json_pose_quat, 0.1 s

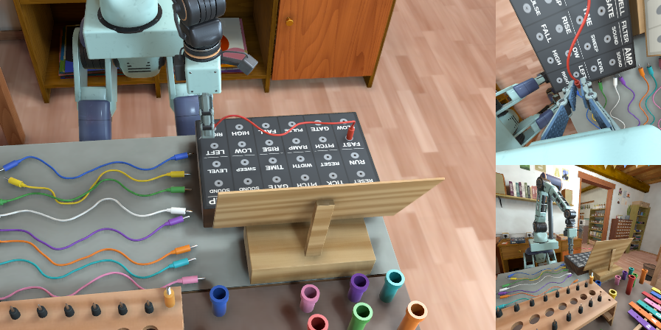R 404 156 126, 2 4 -100, 100 -6 2, 11. Base. Camera 1192 105 933, -64 11 -76, 11 99 5
{"arm": {"position": [0.404, 0.156, 0.126], "rotation": [0.009, -0.729, -0.684, -0.021], "gripper": 0.011}, "base": [0.000, 0.000, 0.000]}

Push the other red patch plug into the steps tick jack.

{"arm": {"position": [0.423, 0.198, 0.144], "rotation": [0.050, -0.733, -0.675, -0.067], "gripper": 0.000}}
